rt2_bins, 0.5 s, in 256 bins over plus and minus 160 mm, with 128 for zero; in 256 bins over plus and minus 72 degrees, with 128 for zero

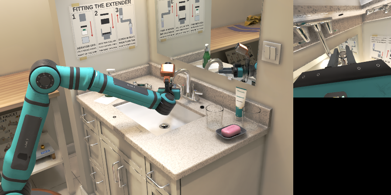R 727 560 104, 2 100 0, -100 2 0, 23. Base. Camera 927 -971 733, -20 89 -41, 98 19 -6

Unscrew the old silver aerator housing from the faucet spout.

0 129 128 128 128 128 74 255 128 128 128
